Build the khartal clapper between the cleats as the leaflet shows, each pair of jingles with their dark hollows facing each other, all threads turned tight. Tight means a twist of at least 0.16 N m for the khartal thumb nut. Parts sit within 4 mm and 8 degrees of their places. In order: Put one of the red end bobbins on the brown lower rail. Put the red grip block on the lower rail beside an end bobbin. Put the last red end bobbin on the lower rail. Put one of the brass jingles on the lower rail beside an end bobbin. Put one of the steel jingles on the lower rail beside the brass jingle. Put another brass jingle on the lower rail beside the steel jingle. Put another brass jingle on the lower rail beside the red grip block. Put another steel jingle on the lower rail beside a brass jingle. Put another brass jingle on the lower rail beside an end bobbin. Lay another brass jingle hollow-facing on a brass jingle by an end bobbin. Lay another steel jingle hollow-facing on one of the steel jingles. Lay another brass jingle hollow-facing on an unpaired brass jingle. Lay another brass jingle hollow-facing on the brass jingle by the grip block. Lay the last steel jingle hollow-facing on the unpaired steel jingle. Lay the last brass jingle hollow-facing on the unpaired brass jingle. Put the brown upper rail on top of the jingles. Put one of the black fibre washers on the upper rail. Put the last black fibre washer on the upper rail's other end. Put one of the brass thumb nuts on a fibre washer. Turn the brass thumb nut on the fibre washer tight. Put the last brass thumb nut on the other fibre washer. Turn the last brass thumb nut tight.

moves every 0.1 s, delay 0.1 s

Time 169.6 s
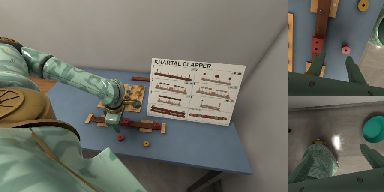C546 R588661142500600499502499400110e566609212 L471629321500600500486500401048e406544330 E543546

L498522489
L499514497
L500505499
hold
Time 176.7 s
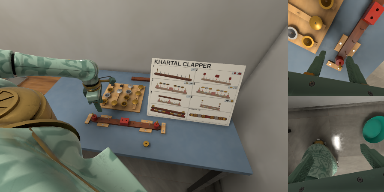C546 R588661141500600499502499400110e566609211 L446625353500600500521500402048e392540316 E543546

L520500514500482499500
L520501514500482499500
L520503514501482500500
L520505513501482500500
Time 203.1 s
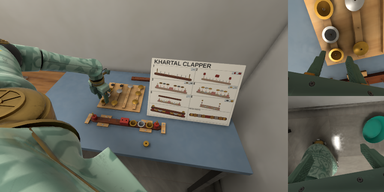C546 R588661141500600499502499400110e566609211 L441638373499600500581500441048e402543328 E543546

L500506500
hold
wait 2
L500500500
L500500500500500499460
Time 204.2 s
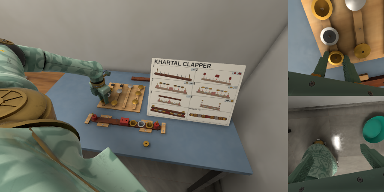C546 R588661141500600499502499400110e566609211 L441640373500600500581500441033e403543328 E543546

hold
hold
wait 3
L500485499
L501472498500501500500
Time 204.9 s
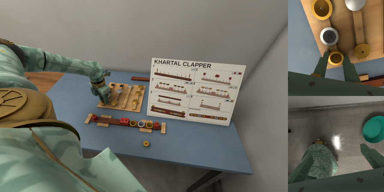C546 R588661141500600499502499400110e566609211 L441638373500600500581500441033e402543327 E543546

L505472492500507500500
L510480485500514501500
L513487481500518501500
L514492481500519500500
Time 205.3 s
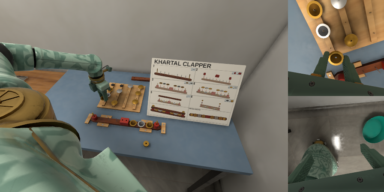C546 R588661141500600499502499400110e566609211 L445628368500600501569501427033e398541323 E543546

L513494480499519500500
L513494480499520500500
L514495479500520500500
Re500499500 L514497479500519500500e498503498
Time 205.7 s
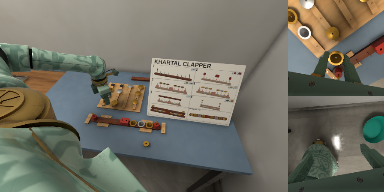C546 R588661141500600499502499400110e566609211 L451626359500600501544501410033e397540322 E543546

L514498479500519500500
L514499479500519500500
L513500478499519500500
L514500479499519500500
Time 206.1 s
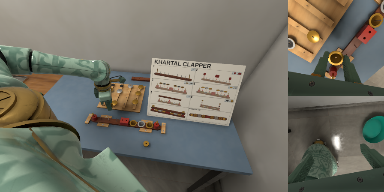C546 R588661141500600499502499400110e566609211 L457626349500600500516500401033e397541322 E543546

L514501479500519500500
L513504480500518500500
L511512484500515500500
L508519489500511500500
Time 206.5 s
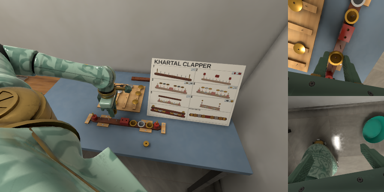C546 R588661142500600499502499400110e566609212 L463628341500600500490500401033e400542325 E543546

L503514494
hold
L500499499500500500500
L500499500
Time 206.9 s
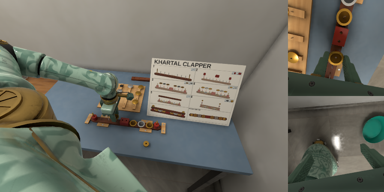C546 R588661141500600499502499400110e566609212 L463632340500600500485500401033e401542327 E543546

hold
L501500501
L501501500
L501504500
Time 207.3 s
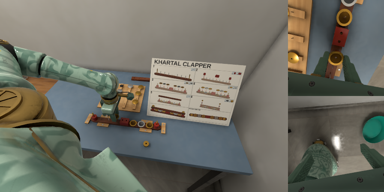C546 R588661141500600499502499400110e566609211 L464632340500600500485500401033e402543327 E543546

L500507500
L500510500
L500513500
L500516500
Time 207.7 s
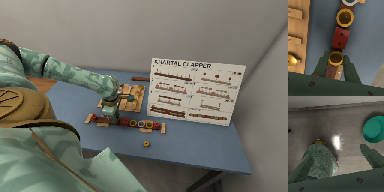C546 R588661141500600499502499400110e566609211 L464637340500600500485500401033e404544329 E543546

L500517500
L500510500
L500503500
hold
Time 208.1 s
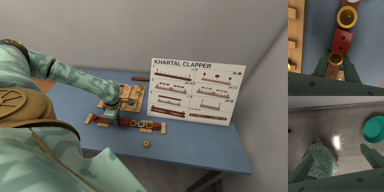C546 R588661141500600499502499400110e566609211 L464641340500600500485500401033e406545330 E543546

hold
L500499499500500500515
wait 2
L499500500
hold
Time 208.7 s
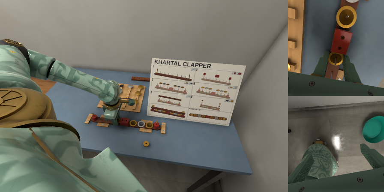C546 R588661141500600499502499400110e566609211 L464641340500600500485500401033e406545330 E543546

hold
hold
hold
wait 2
L500486500
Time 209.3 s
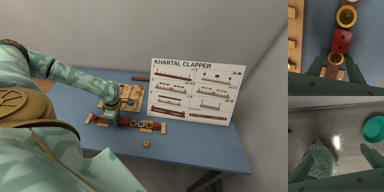C546 R588661141500600499502499400110e566609211 L464641340500600500485500401048e406545330 E543546

L500472500
L499465502500499500500
L498466505500496500500
L494479514500490500500
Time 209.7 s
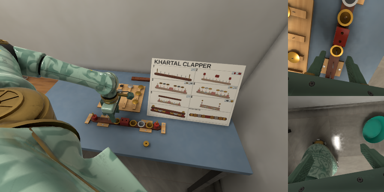C546 R588661141500600499502499400110e566609212 L463628341500600501488501401048e400542326 E543546

L490493522499485500500
L488500527499482500500
L487502528500481500500
L488502527501482500500
